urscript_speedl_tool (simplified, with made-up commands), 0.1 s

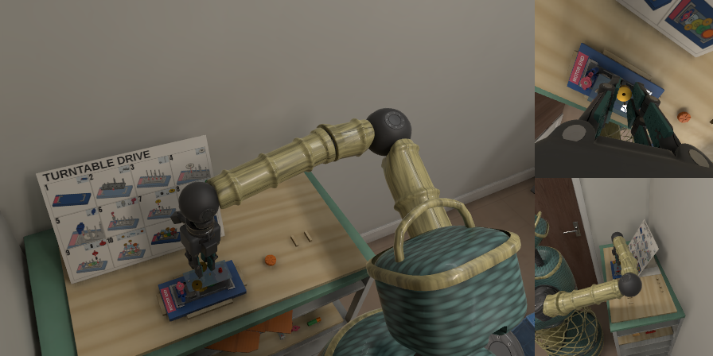R -88 948 622, 0 100 0, 79 0 61, 22. Camera 1059, 6 71 70, 100 -8 0

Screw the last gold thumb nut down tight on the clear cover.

speedl(in_tool([0.000, 0.000, 0.000, 0.00, 0.00, 1.92]), a=5)
rq_move(225)
